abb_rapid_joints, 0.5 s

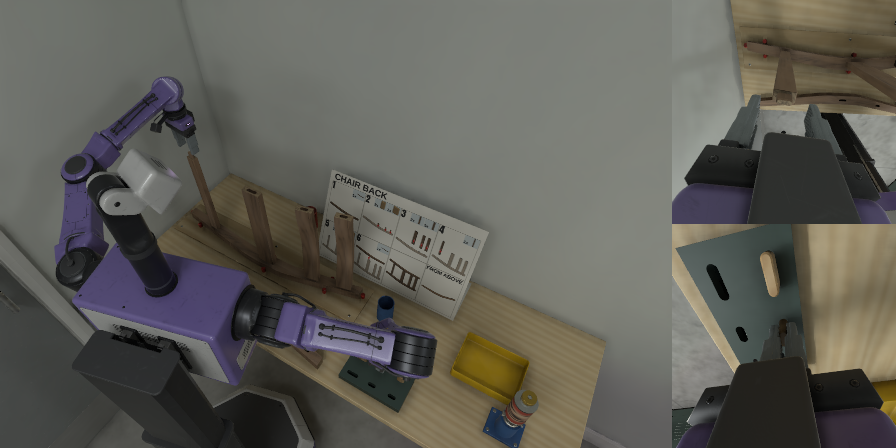R joints 22 100 99 117 54 40 128, 233 -464 48, 0 0 -100, 96 -27 0, 9. L joints 105 36 89 58 -37 -129 46, 624 296 453, 0 0 -100, -39 -92 0, 58. Torso joints 822. Base. Camera -341 -524 1381, 62 20 -76, 28 -96 -3
T_ROB_R: MoveAbsJ [22.0,99.9,99.1,117.4,53.9,40.3,127.5], vmax, fine, tool0;
T_ROB_R: g_MoveTo 8.9;
T_ROB_L: MoveAbsJ [105.3,36.4,88.6,58.4,-37.2,-128.8,45.7], vmax, fine, tool0;
T_ROB_L: g_MoveTo 58.4;
Set_torso [822.2];
Set_base [0.0,0.0,0.0];

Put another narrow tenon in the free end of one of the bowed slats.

T_ROB_R: MoveAbsJ [22.0,100.2,99.2,117.7,54.1,40.5,127.3], vmax, fine, tool0;
T_ROB_R: g_MoveTo 0.0;
T_ROB_L: MoveAbsJ [104.6,36.0,90.8,57.7,-37.1,-131.1,47.0], vmax, fine, tool0;
